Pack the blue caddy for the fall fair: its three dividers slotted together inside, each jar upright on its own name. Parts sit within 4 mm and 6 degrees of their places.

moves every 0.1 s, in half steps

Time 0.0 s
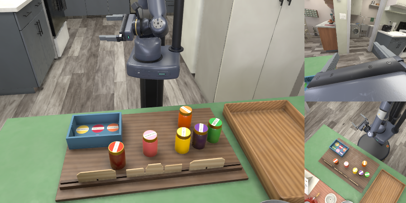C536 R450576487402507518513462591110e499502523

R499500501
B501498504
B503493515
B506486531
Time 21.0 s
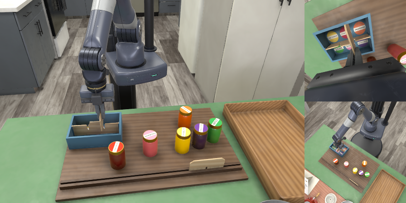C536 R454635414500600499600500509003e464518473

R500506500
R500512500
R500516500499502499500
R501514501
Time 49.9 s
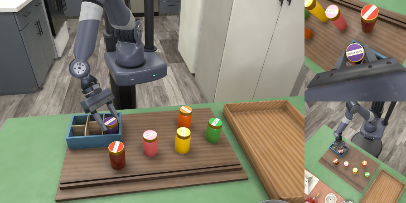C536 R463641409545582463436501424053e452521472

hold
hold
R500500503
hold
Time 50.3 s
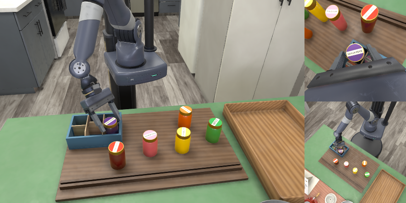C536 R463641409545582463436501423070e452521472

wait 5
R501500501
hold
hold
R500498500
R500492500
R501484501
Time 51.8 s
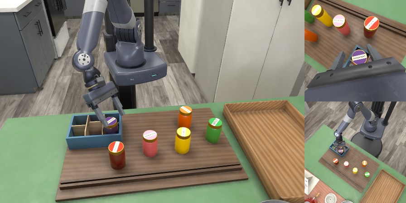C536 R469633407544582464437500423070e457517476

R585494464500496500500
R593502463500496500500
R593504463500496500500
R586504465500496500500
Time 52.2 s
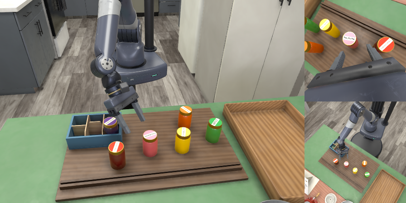C536 R486634399545582465439500421070e466519471

R571502473500496500500
R550500481
R533500487500498500500
R521500492
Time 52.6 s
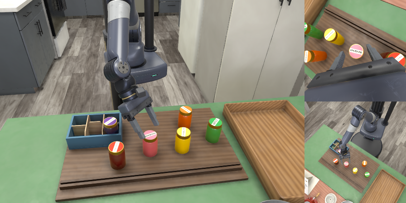C536 R499634394545583467440500420070e473521468

R510498495
R506498500
R501500501
hold
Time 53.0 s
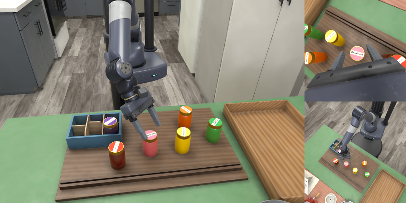C536 R500634393545583467441500420070e474522467

hold
R499498501
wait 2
R499506501
R499516501
R499530501
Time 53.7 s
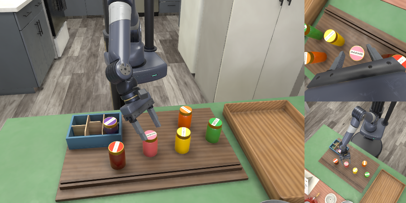C536 R500636393545583467441500420070e473523466

R497540503499500499500
R497532503
R497518503
R499506501
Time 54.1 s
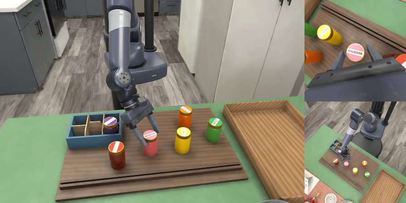C536 R500643393546582466441500420070e473526463

hold
hold
R500498500500500500474
hold
hold
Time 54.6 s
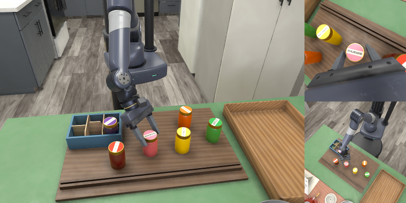C536 R500643393545582466441500420060e473526462

hold
hold
hold
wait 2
R499492501
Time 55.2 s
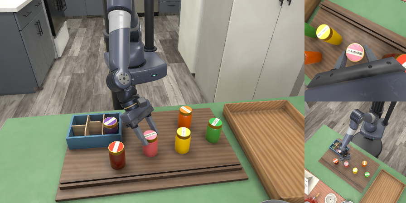C536 R500643393545582466441500420053e473526462

R499478501
R492450503
R480426507
R459412512500502500500
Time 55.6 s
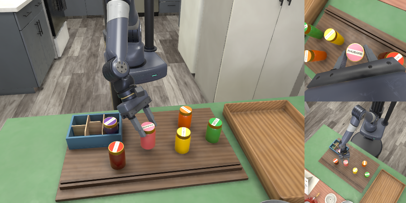C536 R497632394545582466440500420053e472521468

R441412517
R420426522500502500500
R408446527500502500500
R399462527501504499500
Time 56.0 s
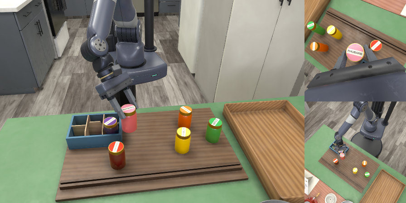C536 R479617399545582466439500421053e465513480

R395474529
R394484530500504500500
R395490529
R410494524500502500500
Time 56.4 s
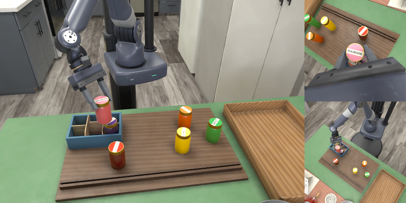C536 R457614406544582465437501423053e457511485

R429500519500502500500
R452508513
R473514508
R489512503
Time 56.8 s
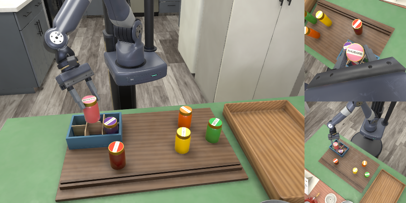C536 R448616408544582464436501423053e452512486

R497506503
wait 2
R500498500
hold
R500500500
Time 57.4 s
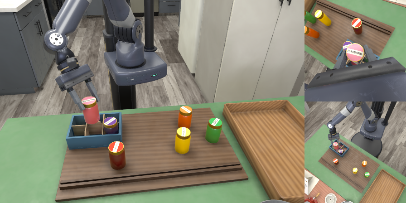C536 R448617408544582464436501423053e451513485

R501504501
R501512501499502499500
R501530501
R501550499
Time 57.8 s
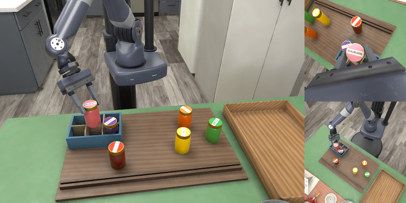C536 R448622408544582464435501424053e450514483

R501560499499500501500
R501560501
R500556503
R500550503
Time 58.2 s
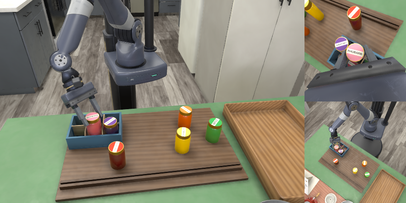C536 R448636408544582463435500424053e447520476

R499538501
R501526501
R501514501
R501506501
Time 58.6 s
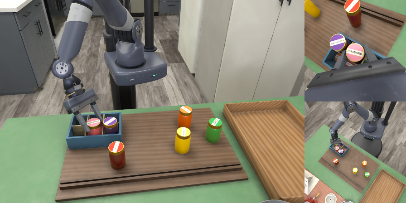C536 R448641408543582463435500424053e445524472

hold
hold
R500498500
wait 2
R500498503
R500500503500500500517
hold
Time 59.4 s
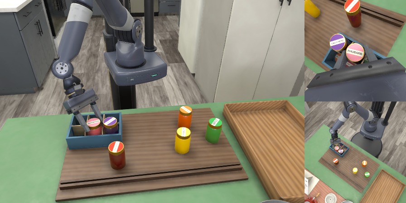C536 R448641408543582463435500424058e445524472

hold
hold
hold
hold
R500492500
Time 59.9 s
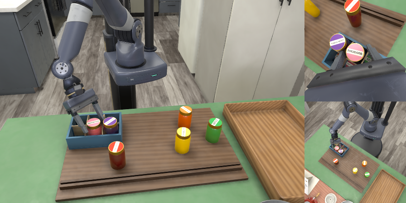C536 R448641408544582463435500424070e445524472

R501482501
R507462504
R520448508500498500500
R552452515500492500500
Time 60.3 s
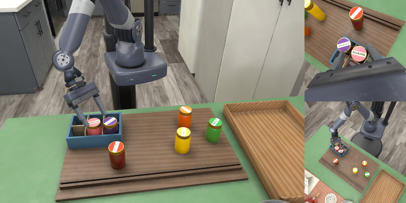C536 R452633409544582464436500423070e448519476

R580468522500488500500
R597486527500486500500
R605498528501484501500
R605504528501484501500
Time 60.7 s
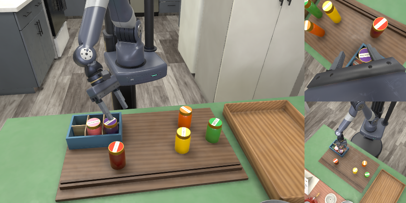C536 R470630413547583469444500417070e458514480

R605506528500484500500
R603506529500484500500
R602504528500484500500
R605504528500484500500
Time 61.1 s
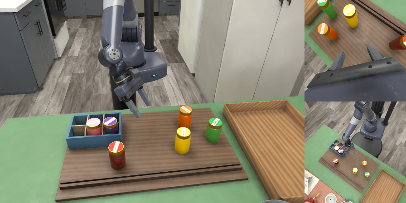C536 R496632420550583475456500410070e469513480

R603506529501484499500
R605506528501484499500
R602504528500484500500
R599504528500486500500
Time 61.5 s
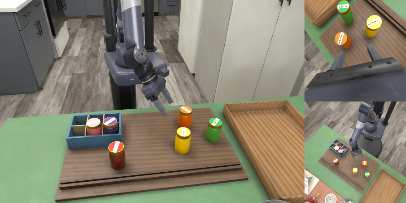C536 R519633425552584482467500406070e480513480

R590504526500486500500
R573504521500488500500
R556502516500492500500
R536500511500494500500
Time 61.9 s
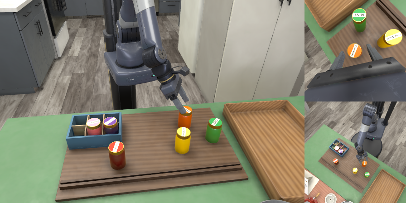C536 R534634429552584486474500403070e488514480

R522500506
R510498504
R506498503
hold
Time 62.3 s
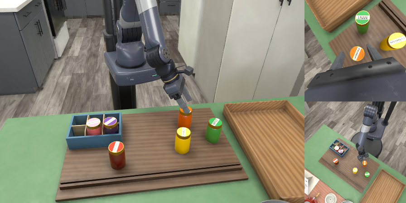C536 R536634430553584487475500403070e490514481

hold
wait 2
R499498501500498500500
R497498500
hold
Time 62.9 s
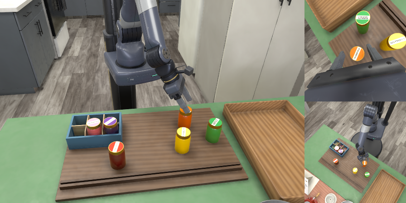C536 R536634430553584487476500403070e490514480

hold
hold
R497506500
R497516500
R496532502
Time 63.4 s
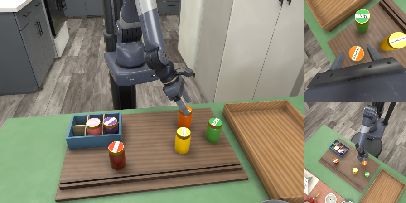C536 R536636429553584487476500403070e490515479

R494542503
R496534502
R497520500
R497508500501500499500
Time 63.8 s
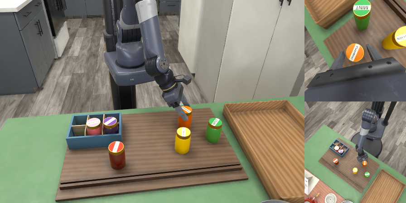C536 R535643430553584487476500403070e492519474

hold
R499498501
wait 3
R499498501500500500474
hold
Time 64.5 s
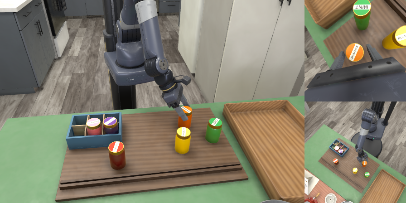C536 R535643430553584488476501403070e492519474

hold
hold
hold
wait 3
R492496500500502500500
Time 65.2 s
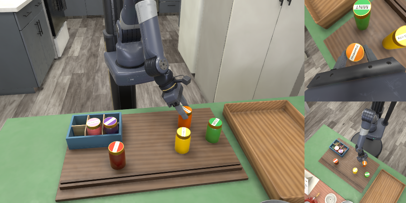C536 R535643430553584488476501403053e492519474

R480492498500504500500
R456482498500508500500
R432474497500512500500
R411466494500514500500
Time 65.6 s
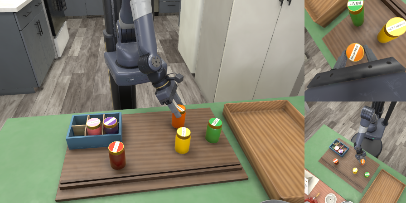C536 R526640429552584485470501405053e486516476

R399462492500516500500
R398462493500518500500
R395462493499520501500
R395462493499518501500
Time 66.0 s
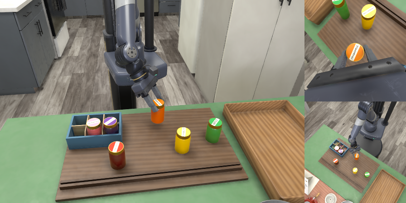C536 R504632428550584478458501409053e474510484

R396462492500518500500
R398464493500518500500
R396462492499518501500
R398462493500518500500
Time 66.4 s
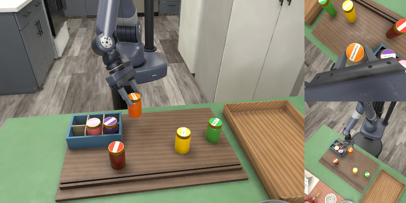C536 R485626427547584472447501415053e465507492

R403466493500516500500
R422472494500514500500
R440478494499512501500
R462484497
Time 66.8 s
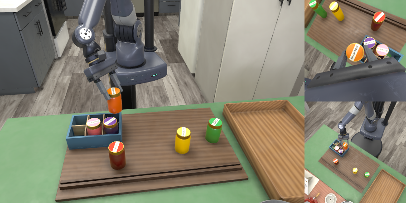C536 R465619426543584466437500422053e461506497

R477490498500504500500
R487494499
R493496499
hold
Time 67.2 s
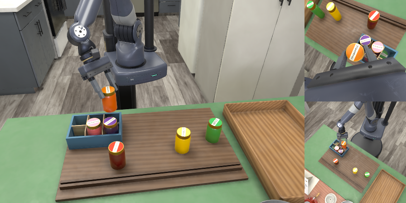C536 R461617425542584465436500423053e460506497

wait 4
R501498501
hold
hold
hold
R501504501
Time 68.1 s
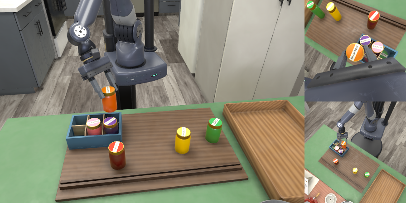C536 R461617425542584465436500423053e460506497

R501514501
R503532500500502500500
R503550500
R503560500
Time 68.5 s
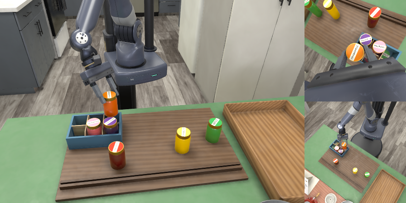C536 R462624425542584465435500424053e458508492

R500560500
R499556501
R499550501
R500538503
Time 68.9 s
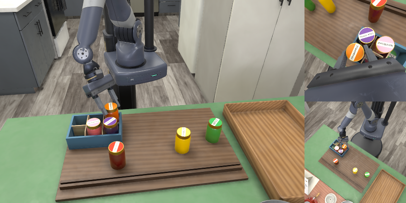C536 R462637425542584465435500424053e454514482

R500526503
R501514501
R500508500
hold
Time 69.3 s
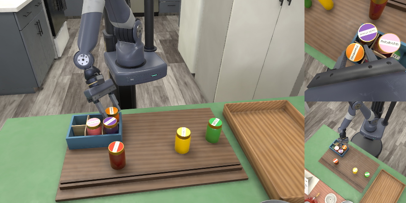C536 R462641425542584465435501424053e452516479

hold
hold
R500498500500500500500
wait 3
R501500501500500500517
hold
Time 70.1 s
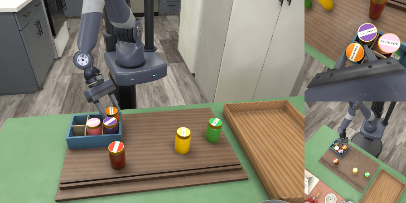C536 R462641425542584465435501424055e452516479

hold
R499498501
hold
hold
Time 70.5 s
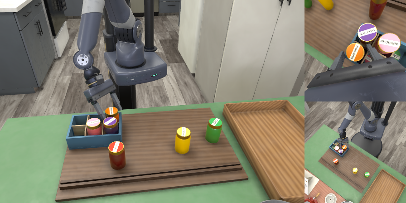C536 R462641425542584465435501424070e452516479

R500492500
R501482501499500501500
R501466501
R507454501500498500500
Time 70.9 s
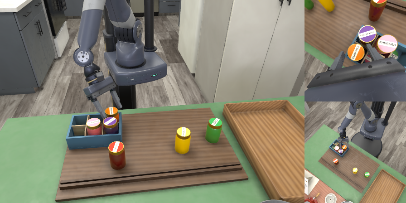C536 R462637425541584465435500424070e454514482

R532462497500496500500
R562480492500492500500
R586494489500488500500
R601500487499486499500
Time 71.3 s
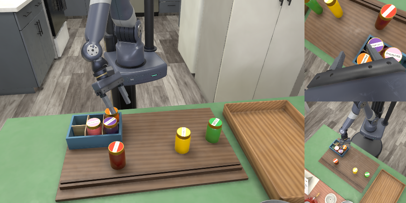C536 R474632423543584467440500420070e461511485

R610502487499486499500
R607502487500486497500
R610500487500486497500
R607500487499486499500
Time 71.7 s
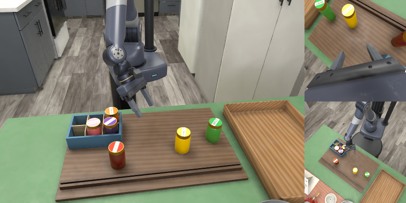C536 R495633420547584471447500415070e472512481

R608502488499486499500
R607502487500486497500
R607500487500484497500
R607500487499484499500
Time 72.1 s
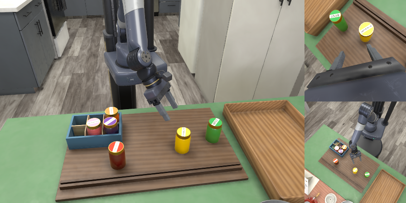C536 R522633416551583477459501409070e483515477

R607502487499486499500
R606502488499486499500
R604500487500486497500
R597500489500488497500
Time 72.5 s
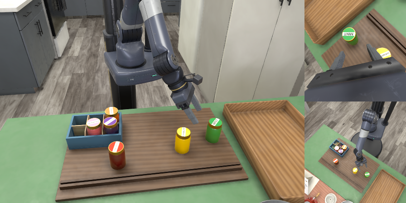C536 R545634413553583483469500405070e494520473

R579500491499490499500
R561498493499492499500
R539498495500494497500
R521500498
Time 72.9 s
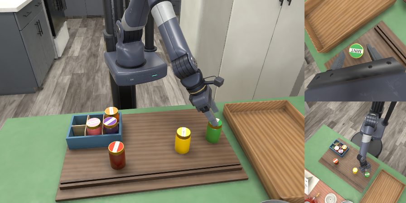C536 R560634411555582486475500403070e501525471

R511498500499498499500
R507496501
R503498500
hold
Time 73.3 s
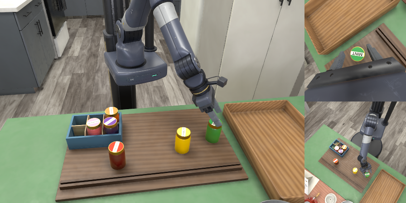C536 R562634411556582486476500403070e502525471

hold
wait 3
R496496502
hold
R496498502
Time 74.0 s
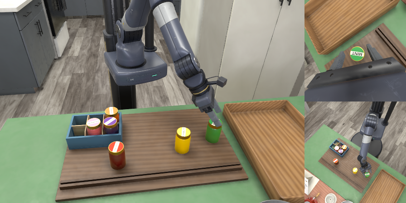C536 R561634411556582486476500403070e502525471

hold
hold
R499506501
R496516502
